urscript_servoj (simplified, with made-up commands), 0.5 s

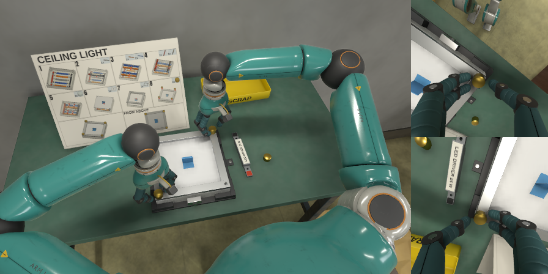R joints 137 56 -89 96 -71 87 149, 525 -86 78, 0 -1 -100, -14 99 -1, 31, tips 0 -25 146, 12 24 146, -12 24 146. L joints 114 70 -56 130 -74 99 -161, 386 144 77, 0 0 -100, -35 94 -1, 31, tips 0 25 146, 12 -24 147, -12 -23 147. Torso joints 312. Base. Camera 65 158 738, 53 -25 -81, -41 -91 1
right: servoj([2.3842, 0.9798, -1.5546, 1.6716, -1.2428, 1.5115, 2.6015])
right: rq_move(192)
right: set_thumb([0.000, -0.025, 0.146])
right: set_index([0.012, 0.024, 0.146])
right: set_middle([-0.012, 0.024, 0.146])
left: servoj([1.9839, 1.2239, -0.9703, 2.2761, -1.2881, 1.7353, -2.8063])
left: rq_move(192)
left: set_thumb([0.000, 0.025, 0.146])
left: set_index([0.012, -0.024, 0.147])
left: set_middle([-0.012, -0.023, 0.147])
set_torso([0.312])
set_base([0.000, 0.000, 0.0000])

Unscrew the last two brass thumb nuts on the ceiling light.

right: servoj([2.3840, 0.9769, -1.5766, 1.6785, -1.2464, 1.4867, 2.8022])
right: rq_move(224)
right: set_thumb([0.000, -0.015, 0.146])
right: set_index([0.012, 0.017, 0.146])
right: set_middle([-0.012, 0.017, 0.146])
left: servoj([1.9686, 1.2230, -0.9761, 2.2844, -1.3055, 1.7264, -2.8250])
left: rq_move(246)
left: set_thumb([0.000, 0.016, 0.146])
left: set_index([0.012, -0.015, 0.147])
left: set_middle([-0.012, -0.014, 0.147])
